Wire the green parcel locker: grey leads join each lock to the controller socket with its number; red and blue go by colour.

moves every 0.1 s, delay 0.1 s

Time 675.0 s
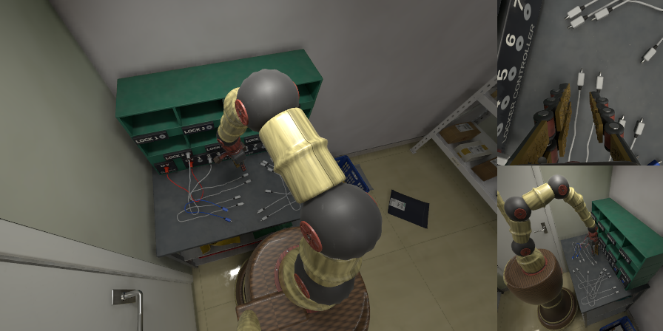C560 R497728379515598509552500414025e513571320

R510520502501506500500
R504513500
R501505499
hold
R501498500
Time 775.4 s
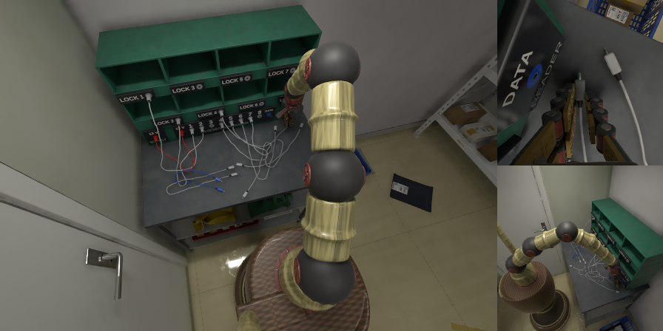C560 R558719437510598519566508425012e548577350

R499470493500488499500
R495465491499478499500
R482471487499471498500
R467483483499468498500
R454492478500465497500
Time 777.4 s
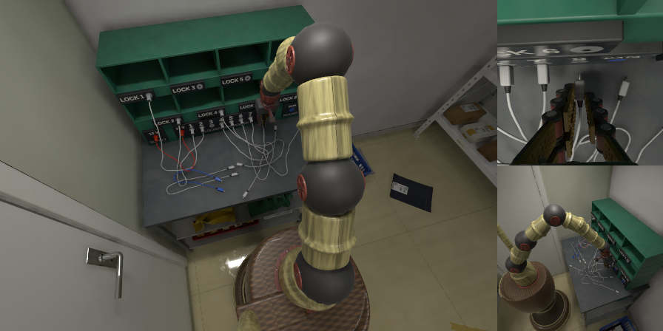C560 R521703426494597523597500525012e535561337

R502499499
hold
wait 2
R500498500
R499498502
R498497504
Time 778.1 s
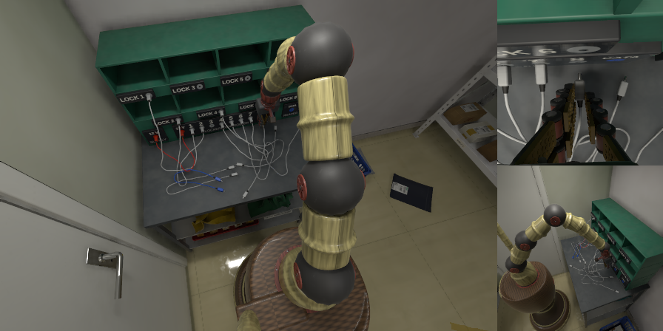C560 R522704426494597523597500525012e535562337

R498497505499500500500
R498497506
R499498505
R499499504
R499498505
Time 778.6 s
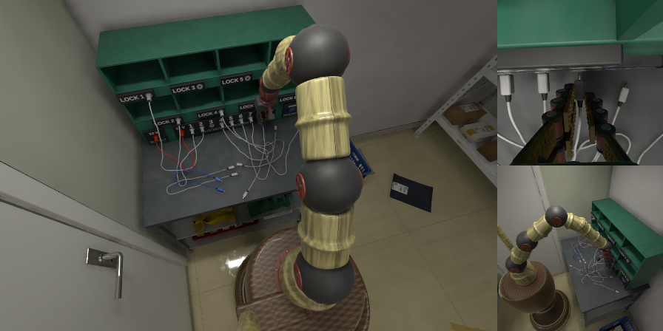C560 R521703429494597522597500525012e535563338

R499497505
R499497506
R499497507
R498496508
R498496510
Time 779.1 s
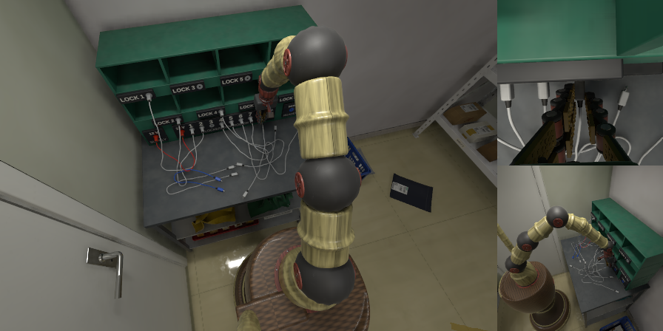C560 R520703432495598521597500525012e534565340

R498496509502500500500
R497496511
R497495513
R496495516
R500499500502500501500
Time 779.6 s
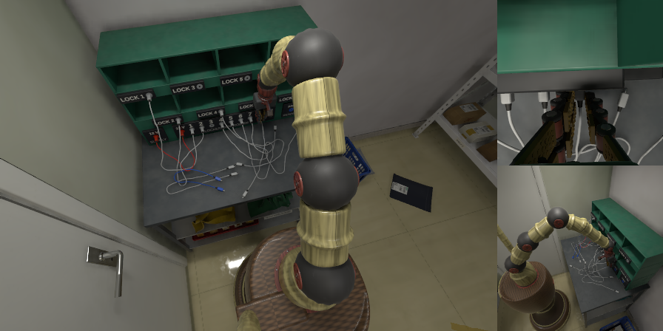C560 R520703434495598520597500525012e533567343

R500498500
hold
hold
R500498501501500500500
hold
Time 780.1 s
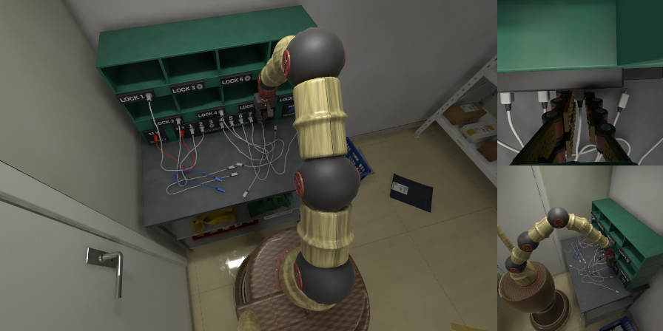C560 R520703432495598520597500525012e534565341

R500497500502500500500
R500497498
R501497497502500501500
hold
hold
hold
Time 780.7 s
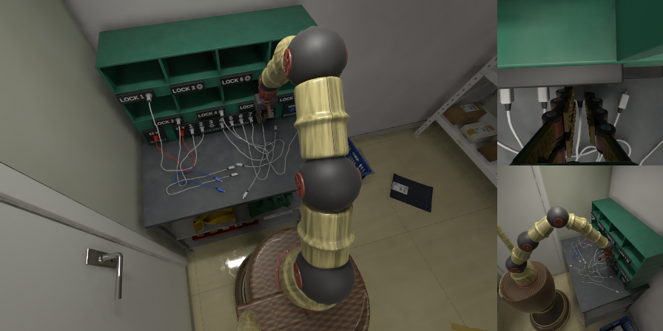C560 R520703431494597522597500525012e535564339

R500498498
hold
hold
hold
R501498498500500500513
hold
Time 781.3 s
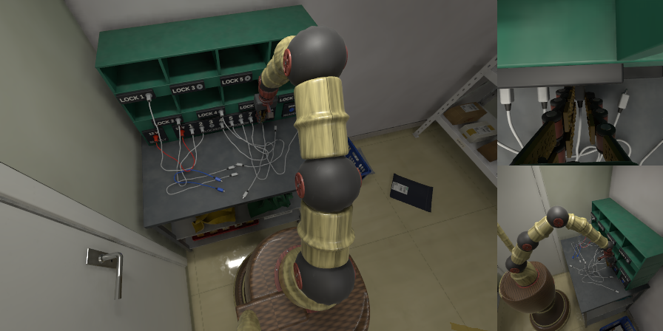C560 R520703431495597522597500525012e535564339

hold
hold
hold
hold
R501497498
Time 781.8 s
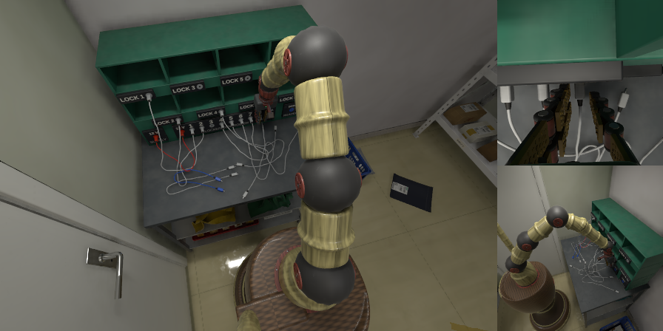C560 R520703431495597522597500525025e535564339

R502491493
R505484489
R511480488500503500500
R519480492499507500500
R532487501498514499500
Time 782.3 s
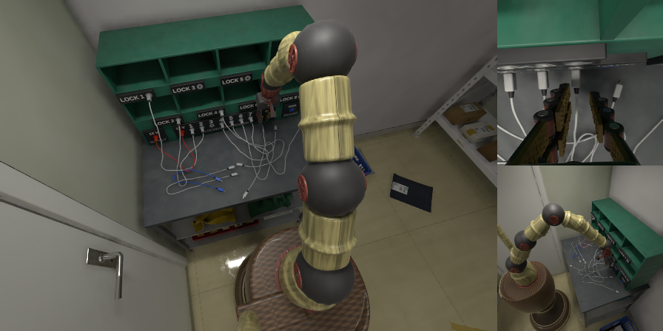C560 R523697428495597523598500522025e536560335

R540495509498518499500
R537506511498517500500
R526511508498512500500
R513514503499506500500
R505513500
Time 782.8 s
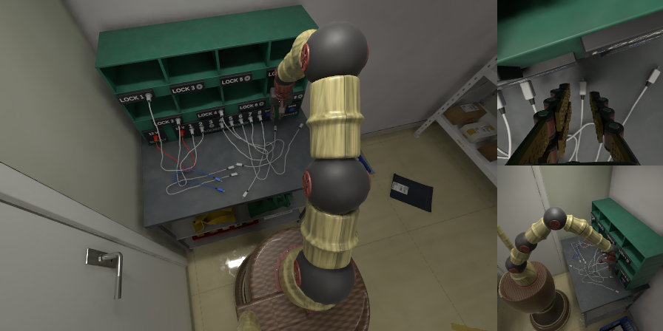C560 R539699431500598519600500497025e542562337

R501507498
hold
hold
hold
hold
hold
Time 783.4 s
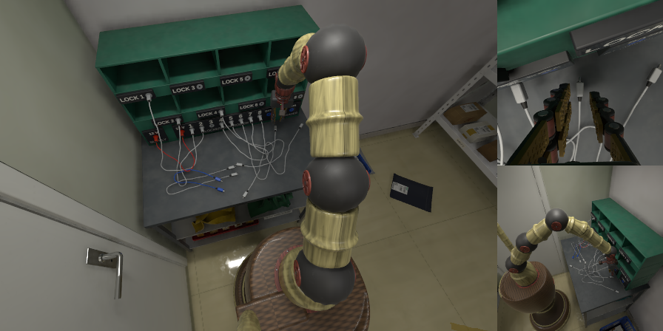C560 R540702431501598520600500497025e542564339

R499498499
hold
hold
hold
R500506497500502500500
R500514496500503500500
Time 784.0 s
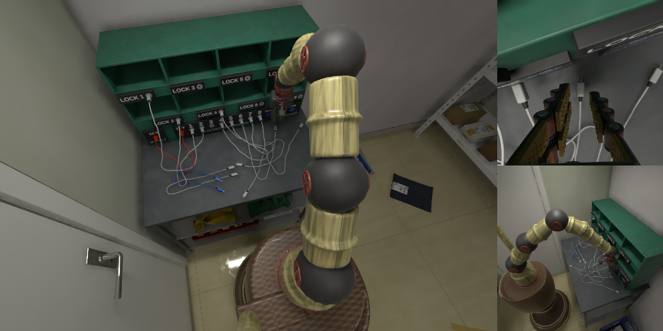C560 R539702431501598520600500497025e542564339

R499524494500503500500
R499526495501503500500
R500525495
R500520496500501500500
R500514498
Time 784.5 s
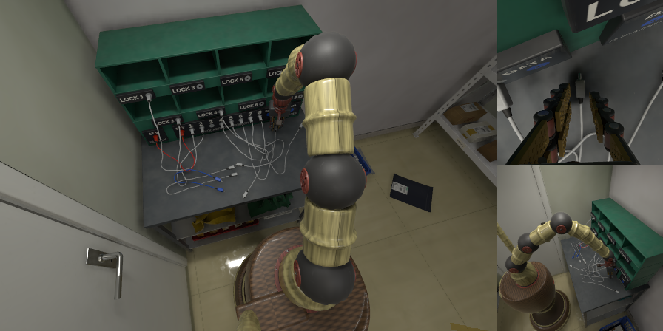C560 R539715429502598520600500492025e542569343

R500511499501500500475
R501507499
R500502498500500500500
R500498499
hold
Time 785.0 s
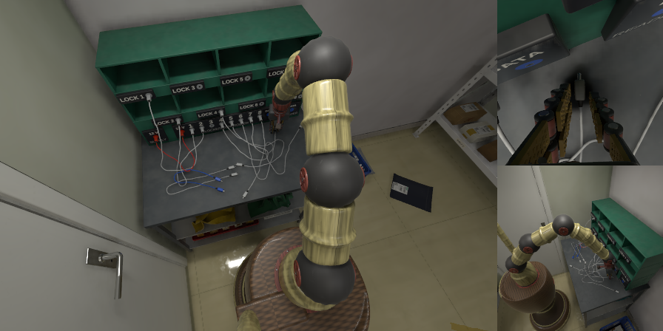C560 R539719429502598520600500492018e541573346

hold
hold
hold
hold
hold
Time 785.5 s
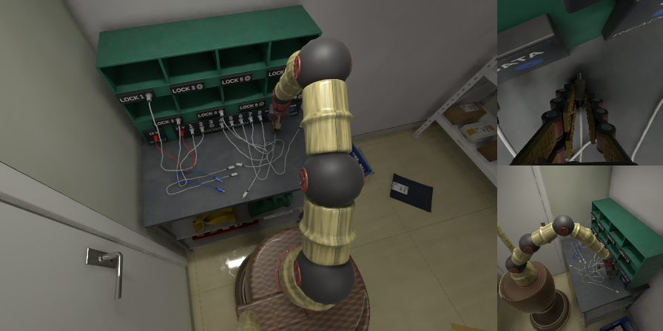C560 R539719429502598520600500492012e541573346

R500497499
R500491499
R500482498
R500470498500498500500
R500459497501494500500
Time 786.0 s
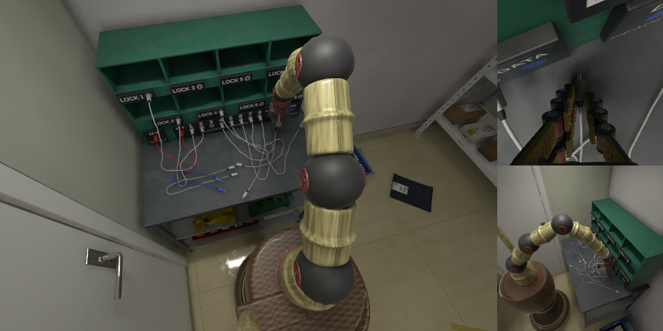C560 R539715429502598520600500492012e541571344

R496448496501489500500
R490444491501486500500
R477447486501484500500
R468456482501484500500
R467468488501487500500
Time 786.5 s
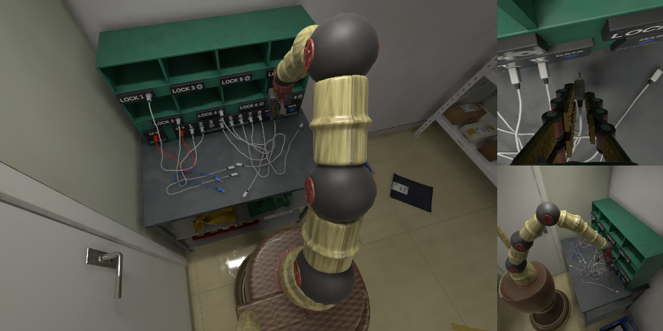C560 R533690425497597523599500514012e541556331

R473478497500491500500
R483489507
R491494513
R497498509
hold
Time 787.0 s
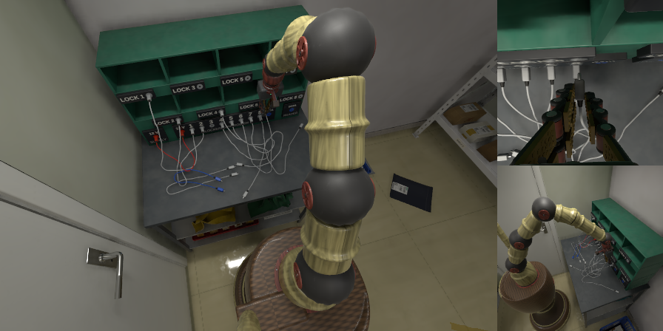C560 R523683427495597522597499524012e537552327

hold
hold
hold
hold
R501499500
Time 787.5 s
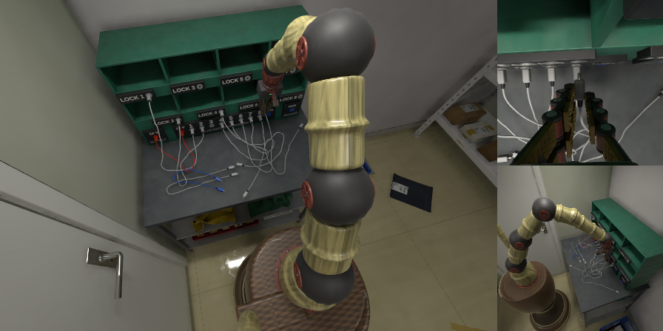C560 R523682427495597522597499524012e537552327

R501499500
hold
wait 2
R500498500
R500498502500499501500
R499498504
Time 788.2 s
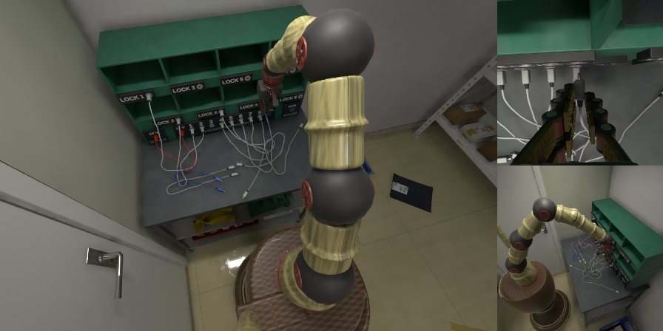C560 R523683427495597522597500524012e537553328

R499498505501499501500
R499498506
R499498505
R499498505
R499498505
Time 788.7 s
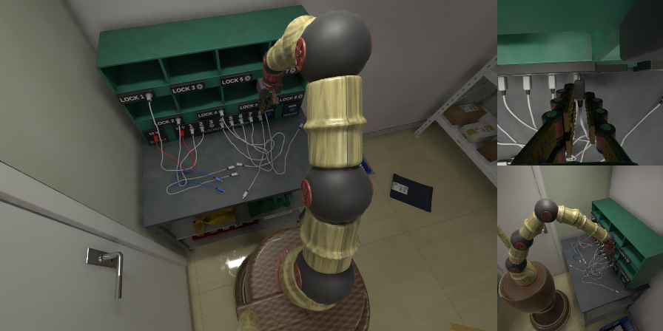C560 R522682430494597523597500525012e537554329

R499497505
R498496506
R498496507
R498496508
R498496508
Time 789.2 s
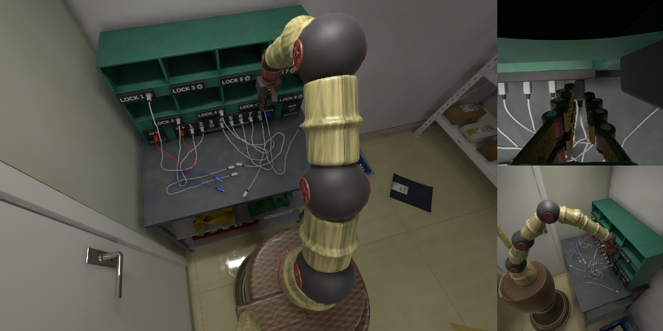C560 R522682433494597522597500525012e536556331

R497495510
R497495512
R496495514
R500499500500500500500
hold
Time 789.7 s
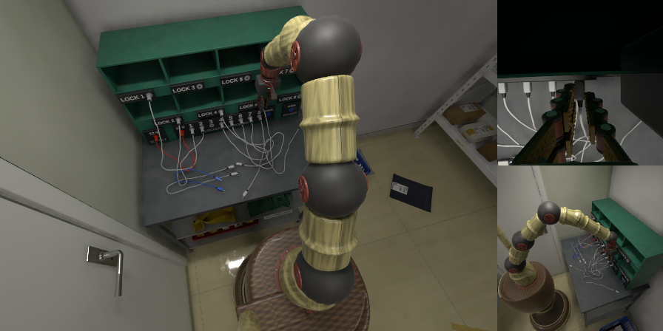C560 R521682435495598519597500526012e535558335

hold
hold
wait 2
R500500499
R501500497
hold
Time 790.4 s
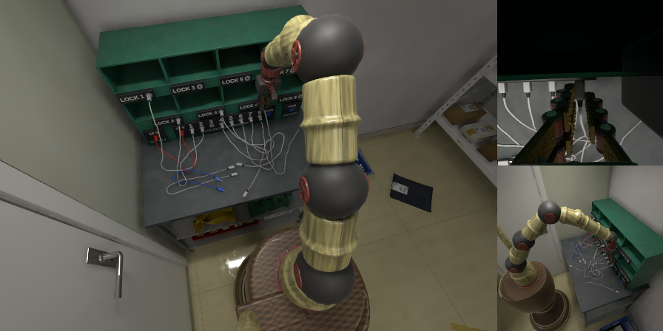C560 R522682433495598519597500526012e536557333

hold
R501498498500500500500
hold
hold
hold
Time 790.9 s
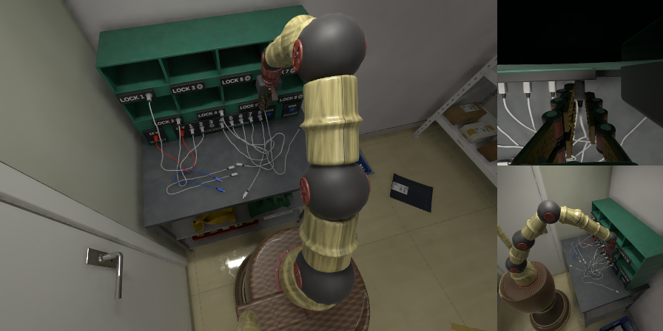C560 R522682432494598520597500526012e537556331

hold
hold
hold
hold
R501498499500500500513
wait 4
R500498499
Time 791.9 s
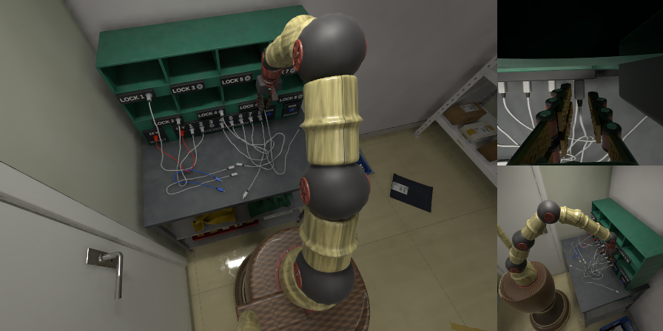C560 R522682432494598520597500526025e537556331

hold
R501495495
R503490490
R508484483500502500500
R515481477500505500500
R526485474499511500500
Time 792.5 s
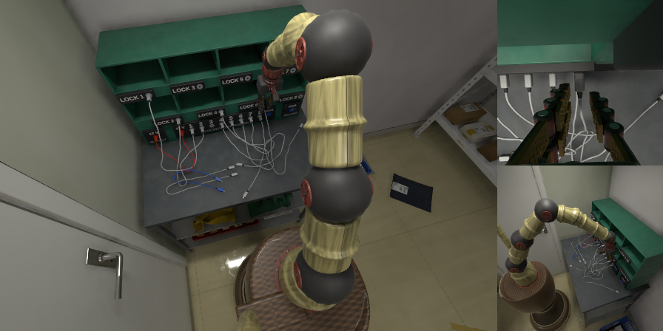C560 R523679428495598520597500525025e537553327

R539494474499518500500
R548507485499522500500
R551516502499524500500
R551523517499525499500
R551526525499525499500
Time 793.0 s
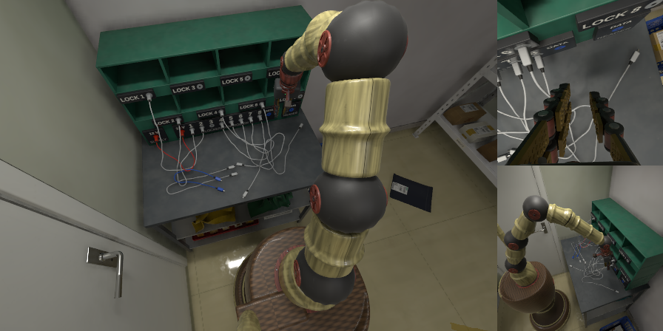C560 R545680422501598520599501490025e546551326

R551526527500525499500
R552525526500525499500
R546526522501522499500
R537527518501519499500
R524526512501512499500
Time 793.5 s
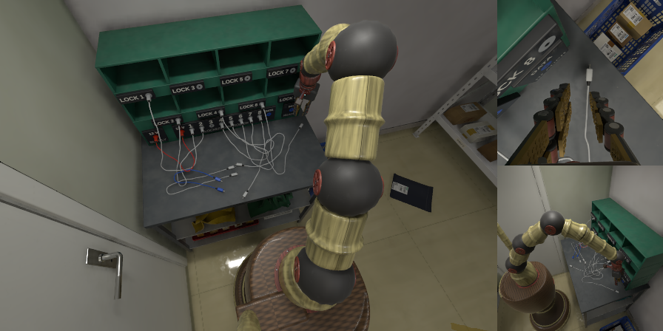C560 R568693433508598517588500453025e554562337

R511521506
R501513501501501499500
R498504499
R499499499
hold
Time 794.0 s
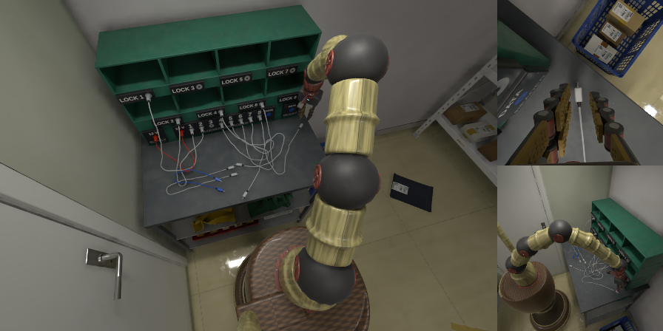C560 R574703436511598516582500443025e556570343

hold
hold
R498498499
R498497498
R498497498
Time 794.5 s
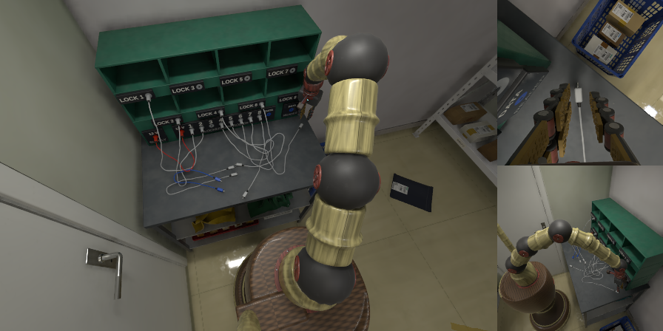C560 R574703437511598516582500443025e556570343

hold
hold
R499499499
R497505497
R495513494500499500500
R493522491500497500500
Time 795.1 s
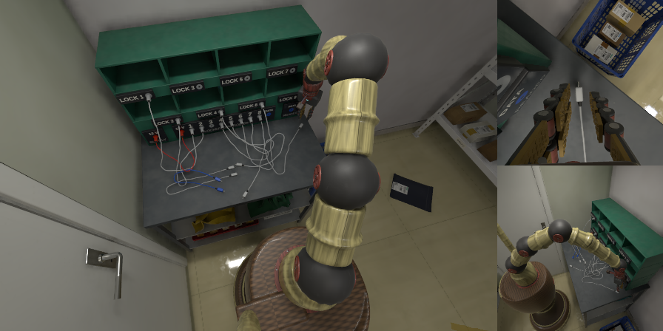C560 R574704437511598516582500443025e556570343

R493525491
R495524493500498501500
R497519496
R499514498
R499511498501500500475
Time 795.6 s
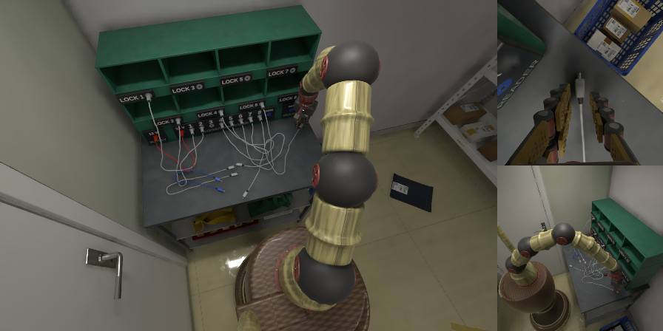C560 R571716434510598516584501446025e556575347

R499506499
hold
R500498499
hold
hold
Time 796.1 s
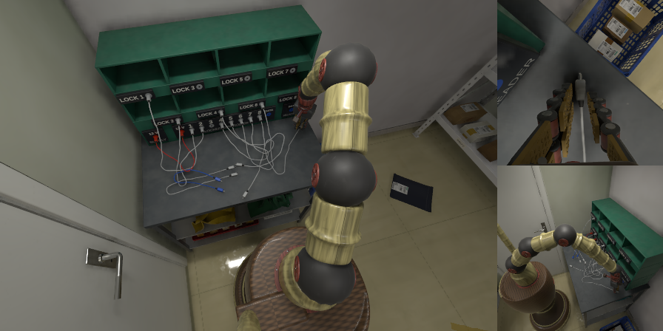C560 R571719434510598517584501446015e556577348

hold
hold
hold
hold
R499497499
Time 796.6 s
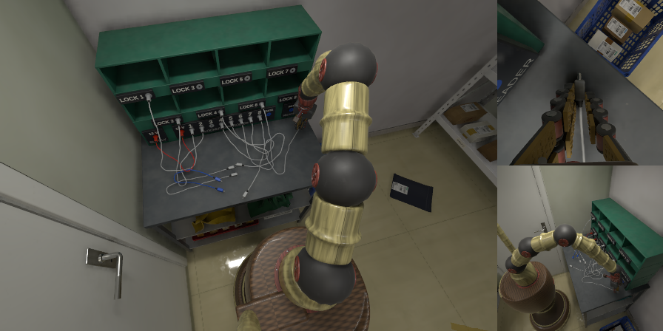C560 R571719434510598517584501446012e556577348

R499491499
R499482499500498499500
R500470499500488499500
R500461498500478500500
R500452498501469500500
